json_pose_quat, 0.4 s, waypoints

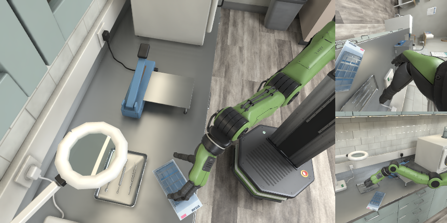R 824 -99 197, 54 -47 -70, 56 82 -12, 96, tips 15 -12 123, 21 106 124, 4 106 125, -13 107 122. Camera 968 41 854, -31 -43 -85, -83 55 2
{"arm": {"position": [0.824, -0.099, 0.197], "rotation": [0.353, 0.248, 0.887, -0.166], "gripper": 0.096, "thumb": [0.015, -0.012, 0.123], "index": [0.021, 0.106, 0.124], "middle": [0.004, 0.106, 0.125], "ring": [-0.013, 0.107, 0.122]}}

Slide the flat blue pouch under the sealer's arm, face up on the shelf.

{"arm": {"position": [0.824, -0.099, 0.098], "rotation": [0.353, 0.249, 0.886, -0.168]}}
